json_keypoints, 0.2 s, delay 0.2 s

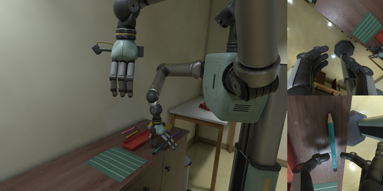R 332 -215 821, -15 6 -99, -90 41 16, 24, tips 0 -22 129, 23 103 129, 0 20 131, -23 103 129. L 475 288 1255, 0 0 -100, 0 -100 0, 36, tips 0 28 145, 23 -26 147, 0 -26 147, -23 -26 147. Base. Camera 384 850 1359, 5 -98 -21, -100 -7 5
{"right": {"points": [349.1, -222.1, 939.3, 351.3, -223.9, 817.4, 311.8, -205.7, 824.3], "thumb": [0.0, -22.1, 129.1], "index": [23.0, 102.8, 128.8], "middle": [0.0, 19.6, 130.5], "ring": [-23.0, 102.8, 128.8]}, "left": {"points": [475.6, 288.0, 1374.6, 475.3, 259.9, 1254.6, 475.3, 316.1, 1254.6], "thumb": [0.0, 27.9, 144.7], "index": [23.0, -26.0, 146.5], "middle": [0.0, -26.0, 146.5], "ring": [-23.0, -26.0, 146.5]}, "base": [0.0, 0.0, 0.000]}

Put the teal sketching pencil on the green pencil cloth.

{"right": {"points": [348.5, -222.7, 937.7, 351.0, -224.4, 815.7, 311.2, -206.0, 822.7], "thumb": [0.0, -22.0, 129.1], "index": [23.0, 102.7, 128.9], "middle": [0.0, 20.4, 130.5], "ring": [-23.0, 102.7, 128.9]}, "left": {"points": [474.9, 287.3, 1375.0, 474.7, 259.0, 1254.9, 474.7, 315.9, 1255.0], "thumb": [0.0, 28.3, 144.8], "index": [23.0, -26.4, 146.6], "middle": [0.0, -26.4, 146.6], "ring": [-23.0, -26.4, 146.6]}, "base": [-0.2, 0.0, 0.000]}
